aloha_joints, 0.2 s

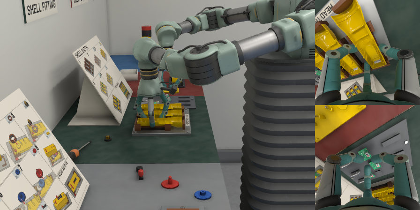R joints 74 49 -84 98 -134 103 77, 501 -288 48, 0 0 -100, -50 87 0, 20, tips 0 -18 133, 16 9 133, -15 9 133. L joints 72 18 -79 80 -139 110 115, 542 66 42, -4 -5 -100, -1 100 -5, 55, tips 0 38 147, 29 -18 146, -29 -18 146. Torso joints 358. Base. Camera 457 1388 519, 5 -95 -31, -100 -4 -3
[1.265, 0.322, -1.384, 1.392, -2.432, 1.917, 2.001, 0.39, 0.000, 0.038, 0.147, 0.029, -0.018, 0.146, -0.029, -0.018, 0.146, 1.292, 0.864, -1.461, 1.716, -2.335, 1.803, 1.336, 0.14, 0.000, -0.018, 0.133, 0.016, 0.009, 0.133, -0.015, 0.009, 0.133, 0.358, 0.000, 0.000, 0.000]

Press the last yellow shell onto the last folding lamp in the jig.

[1.264, 0.319, -1.387, 1.388, -2.431, 1.915, 1.994, 0.37, 0.000, 0.035, 0.146, 0.029, -0.017, 0.146, -0.030, -0.016, 0.146, 1.292, 0.864, -1.461, 1.716, -2.335, 1.803, 1.336, 0.14, 0.000, -0.018, 0.132, 0.016, 0.009, 0.133, -0.015, 0.009, 0.133, 0.358, 0.000, 0.000, 0.000]
